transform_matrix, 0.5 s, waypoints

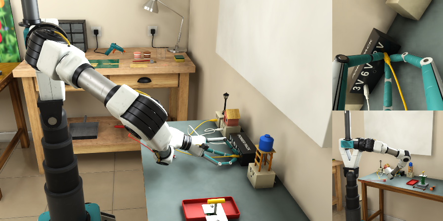R 679 -280 26, 92 -16 -36, -35 6 -93, 8, tips 0 -15 198, 6 6 198, -6 4 198. Camera 106 -1204 703, 27 87 -41, 96 -29 1
matrix: -0.169 -0.350 0.921 0.679 -0.986 0.063 -0.157 -0.280 -0.003 -0.935 -0.356 0.026; gripper: 0.008; thumb: 0.000 -0.015 0.198; index: 0.006 0.006 0.198; middle: -0.006 0.004 0.198

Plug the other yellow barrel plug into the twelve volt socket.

matrix: -0.170 -0.351 0.921 0.661 -0.985 0.063 -0.158 -0.276 -0.003 -0.934 -0.357 0.029; gripper: 0.013; thumb: 0.000 -0.018 0.199; index: 0.008 0.008 0.198; middle: -0.008 0.006 0.198
